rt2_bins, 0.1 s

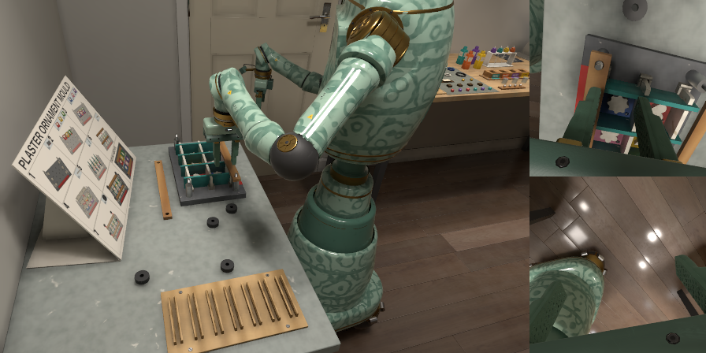R 355 -384 -9, 0 0 -100, 0 -100 0, 110. L 371 239 106, 0 0 -100, 90 43 0, 35. Base. Camera 201 1098 679, 6 -82 -58, -99 -13 8

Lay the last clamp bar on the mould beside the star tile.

0 128 128 128 128 128 128 0 143 140 128 128 128 128 174 128 128 128
